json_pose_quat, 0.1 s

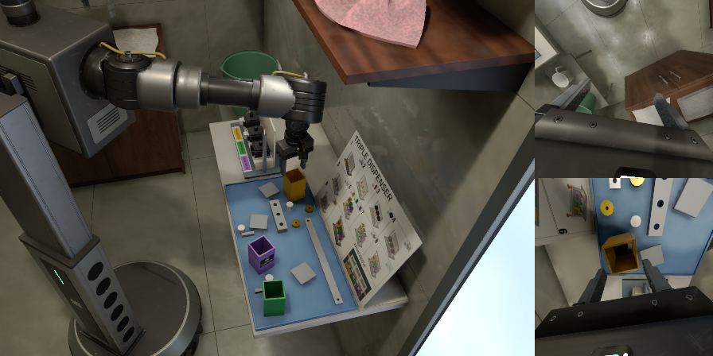R 425 -508 963, 0 0 -100, -81 58 0, 64. L 540 330 1260, 0 0 -100, 0 100 0, 110. Camera -493 -888 1941, 62 32 -72, 47 -88 1
{"right": {"position": [0.425, -0.508, 0.963], "rotation": [0.001, 0.457, -0.889, -0.001], "gripper": 0.064}, "left": {"position": [0.540, 0.330, 1.260], "rotation": [0.001, 0.000, -1.000, 0.001], "gripper": 0.110}}

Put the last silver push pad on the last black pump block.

{"right": {"position": [0.425, -0.509, 0.963]}, "left": {"position": [0.540, 0.330, 1.261], "rotation": [0.000, 0.001, -1.000, 0.000]}}
